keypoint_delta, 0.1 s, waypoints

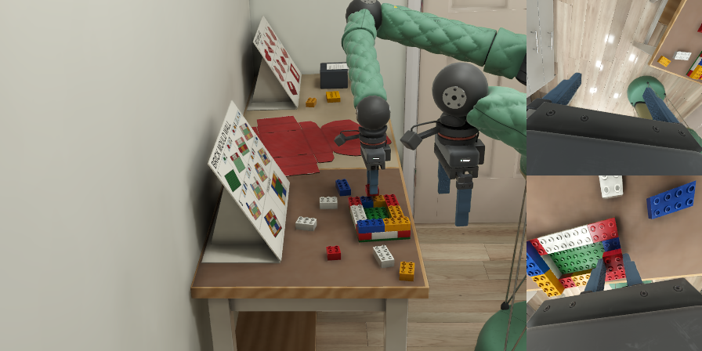R 241 831 1627, 0 100 0, -2 0 100, 30. L 299 583 1063, 0 100 0, -1 0 100, 110. Camera 894, -3 43 90, 100 6 0

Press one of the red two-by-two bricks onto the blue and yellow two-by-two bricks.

R502511500498499531499499470 L500500501499500499499500499
